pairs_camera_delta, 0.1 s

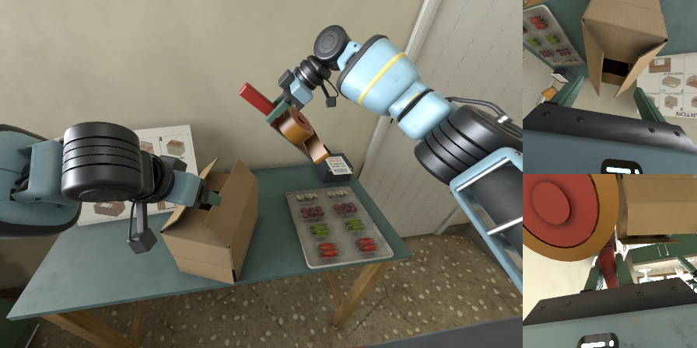R 25 -158 579, -64 54 55, -2 71 -71, 22. L -136 44 434, 17 26 95, -96 -17 22, 90. Base. Head -9 40. Camera 620, 0 -76 -64

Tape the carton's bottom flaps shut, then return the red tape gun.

R: position x=-6 y=-24 z=-6 rotation rx=+1.0 ry=-5.5 rz=+10.4 grip=-22 | L: position x=-7 y=+22 z=+16 rotation rx=+0.0 ry=-0.8 rz=-0.6 | base forward=+0 left=+0 turn_left=+0.0
